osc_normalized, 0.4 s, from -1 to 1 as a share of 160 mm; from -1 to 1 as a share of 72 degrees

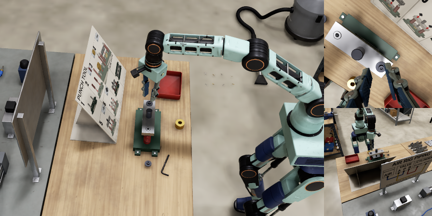R 679 -56 1090, 1 -1 -100, 78 -63 1, 28. Base. Camera 739 1086 2410, -6 -63 -77, -100 0 8

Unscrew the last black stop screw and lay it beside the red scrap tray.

[0.000, -0.057, -0.093, 0.009, 0.003, -0.182, 0.59, 0.000, 0.000, 0.000]
